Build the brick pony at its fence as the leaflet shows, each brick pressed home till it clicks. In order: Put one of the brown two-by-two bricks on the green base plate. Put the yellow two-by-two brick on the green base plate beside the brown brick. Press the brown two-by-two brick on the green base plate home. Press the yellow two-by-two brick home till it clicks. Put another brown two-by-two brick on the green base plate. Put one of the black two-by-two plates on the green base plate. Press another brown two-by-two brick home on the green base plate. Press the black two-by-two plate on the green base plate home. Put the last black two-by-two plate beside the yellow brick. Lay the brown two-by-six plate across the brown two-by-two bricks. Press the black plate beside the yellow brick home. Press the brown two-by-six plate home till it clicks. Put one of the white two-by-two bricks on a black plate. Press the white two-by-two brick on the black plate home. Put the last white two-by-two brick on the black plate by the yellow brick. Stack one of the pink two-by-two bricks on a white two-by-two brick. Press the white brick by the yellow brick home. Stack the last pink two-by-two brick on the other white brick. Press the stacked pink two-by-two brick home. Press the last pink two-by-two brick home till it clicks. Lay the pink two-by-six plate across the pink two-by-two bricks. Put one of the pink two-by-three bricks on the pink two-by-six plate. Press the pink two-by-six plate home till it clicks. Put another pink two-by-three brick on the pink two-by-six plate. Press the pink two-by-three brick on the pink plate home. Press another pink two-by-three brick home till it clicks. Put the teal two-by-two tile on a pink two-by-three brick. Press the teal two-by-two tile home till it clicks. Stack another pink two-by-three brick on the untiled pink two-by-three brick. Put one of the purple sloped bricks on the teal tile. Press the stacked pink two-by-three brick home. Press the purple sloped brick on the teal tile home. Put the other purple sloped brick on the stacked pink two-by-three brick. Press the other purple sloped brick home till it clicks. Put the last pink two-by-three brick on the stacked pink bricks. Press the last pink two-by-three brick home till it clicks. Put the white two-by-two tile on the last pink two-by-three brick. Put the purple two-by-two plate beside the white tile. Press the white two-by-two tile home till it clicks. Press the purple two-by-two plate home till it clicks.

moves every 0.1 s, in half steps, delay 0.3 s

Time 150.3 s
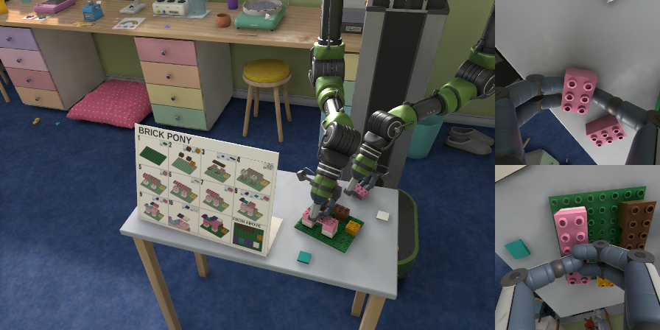C539 R539696429499600498559502581000t500498626i512502625m488507625e553637530 L574709464500600500424500435027t500522629i512479630m488477630e664638512

R498472496 L498500499
R496466500
R481466517500512500500t500495500i500505501m500505501
R461474535500524500500t500483502i500515502m500514502 L502496504
R439476550500538500500t500477502i500519501m500520502 L500480500
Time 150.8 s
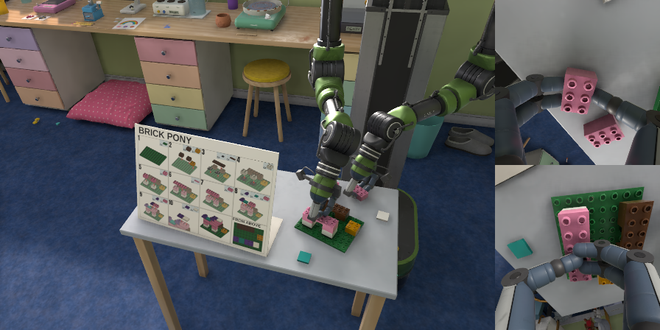C539 R538694428500600500559500580000t500497627i512504629m488508628e553637529 L574709463500600500424501435027t500522629i512479629m488477630e664638512

R426478556500548500500t500478502i500520501m500517502 L493460492500498500500
R417478563500552500500i500514500 L474448469500492500500
R414478563500554500500m500504500 L454446443500486500500
R413480565500554500500 L436450423500482500500
